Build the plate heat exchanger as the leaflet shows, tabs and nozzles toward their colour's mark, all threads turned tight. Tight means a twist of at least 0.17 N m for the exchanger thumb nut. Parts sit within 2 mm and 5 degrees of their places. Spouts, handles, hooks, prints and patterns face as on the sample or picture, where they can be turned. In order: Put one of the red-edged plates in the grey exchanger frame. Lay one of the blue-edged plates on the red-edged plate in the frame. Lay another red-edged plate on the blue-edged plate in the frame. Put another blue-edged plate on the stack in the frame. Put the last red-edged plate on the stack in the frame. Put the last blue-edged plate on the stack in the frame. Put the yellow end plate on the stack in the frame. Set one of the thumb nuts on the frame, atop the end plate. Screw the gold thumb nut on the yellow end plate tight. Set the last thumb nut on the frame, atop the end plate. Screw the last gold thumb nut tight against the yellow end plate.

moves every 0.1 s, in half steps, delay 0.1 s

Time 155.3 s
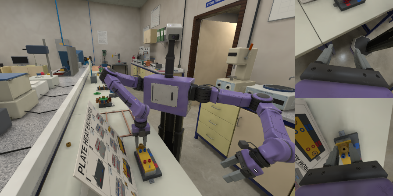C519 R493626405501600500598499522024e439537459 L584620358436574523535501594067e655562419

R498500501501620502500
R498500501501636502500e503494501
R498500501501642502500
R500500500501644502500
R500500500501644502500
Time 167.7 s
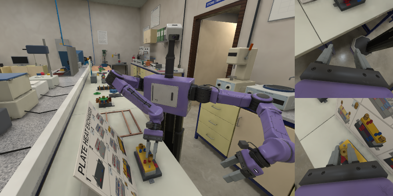C519 R506620373487574434402500519024e451540450 L584620358436574523535501594067e655563420

R493512464
R496518478
R497520491
R499522498
hold
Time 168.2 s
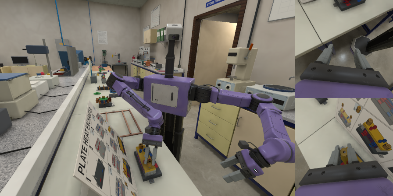C519 R505623368487574434402500519024e452544448 L584620358436574523535501594067e655563420

R500510500
hold
hold
hold
hold
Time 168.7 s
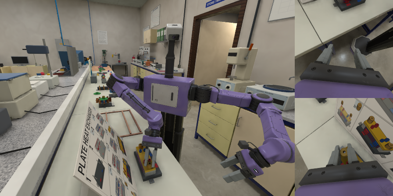C519 R505625368487574434402500519024e452545448 L584620358436574523535501594067e655563420

R500500500500500500510
R500500500500500500509
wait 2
R501500502506500498500
R500500504514500497500
R500500504526500495500
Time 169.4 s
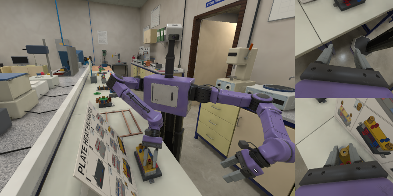C519 R505625368487575435402500519033e452545448 L584620358436574523535501594067e655563420

R500500504538500492500
R500500506546500492500
R501502508550500490500
R503500508552500489500
R503500508553500489500
